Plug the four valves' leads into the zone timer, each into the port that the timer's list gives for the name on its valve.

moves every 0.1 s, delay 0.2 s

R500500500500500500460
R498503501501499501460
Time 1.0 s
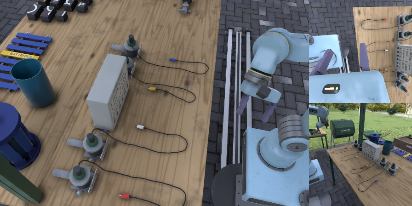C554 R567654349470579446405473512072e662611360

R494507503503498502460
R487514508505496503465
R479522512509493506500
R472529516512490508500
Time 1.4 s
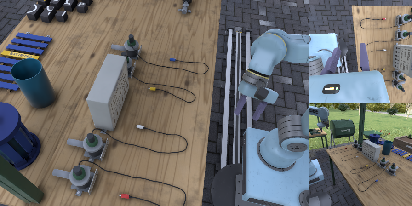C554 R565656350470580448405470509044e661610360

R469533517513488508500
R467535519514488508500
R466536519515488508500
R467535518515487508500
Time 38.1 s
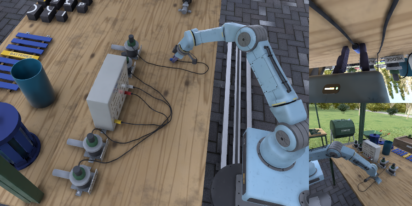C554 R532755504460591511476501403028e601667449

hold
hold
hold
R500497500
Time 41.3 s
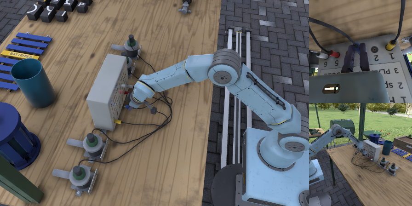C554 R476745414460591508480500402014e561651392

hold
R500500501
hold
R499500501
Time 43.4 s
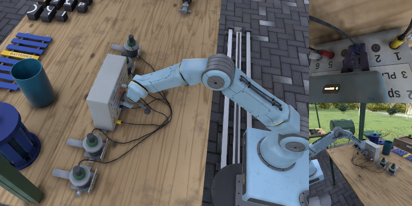C554 R470746416459591509479500402014e557657392

R502500500
R502500500500500500500
hold
hold
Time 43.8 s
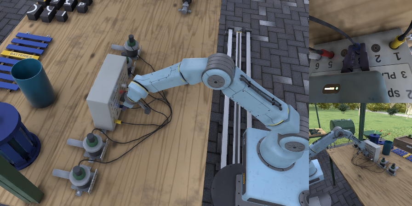C554 R470746416459591509480500402014e557656393

R502499500500500499510
R502499500500500499509
hold
hold
R501500500
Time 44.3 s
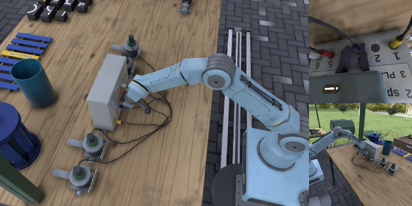C554 R470746415459591509480500402023e557656393

R500500498
R501496497
R504491497
R510481498500500500517
R516470497
R524464495499500499500
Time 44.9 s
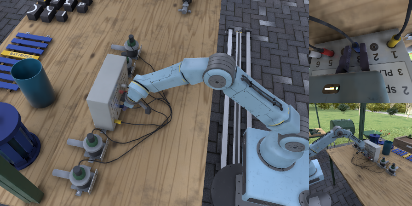C554 R471744415459591509480500402023e558655392

R531462493499500497500
R533464492499500495500
R533467491499500495500
R527474493499500496500
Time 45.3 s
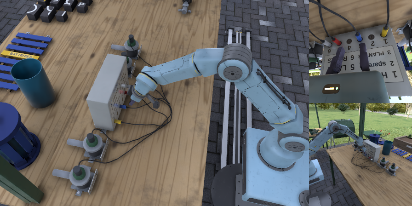C554 R481729413461592508479500402040e568641390

R518483496
R509492498499499498500
hold
R501499500
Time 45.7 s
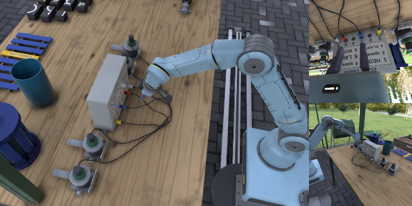C554 R493718410466594507479500402040e579631386

hold
R500500500
hold
hold
R500500499
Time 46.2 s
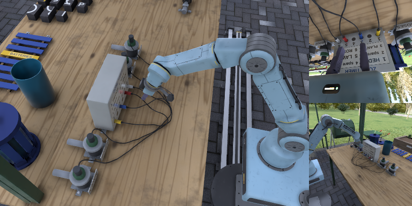C554 R494717410467594506480500402040e580630386

hold
hold
hold
hold
hold
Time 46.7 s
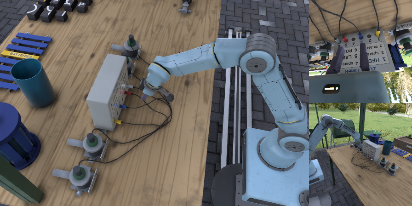C554 R494717410467594506480500402040e579630386

hold
hold
hold
hold
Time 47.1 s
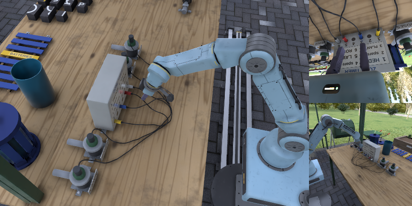C554 R494717410467594506480500402040e579630386

hold
hold
hold
hold
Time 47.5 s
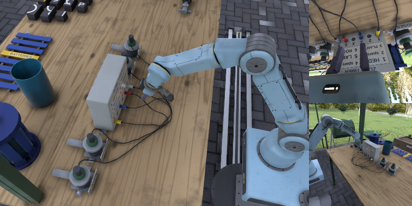C554 R494717410467594506480500402040e579630386

done
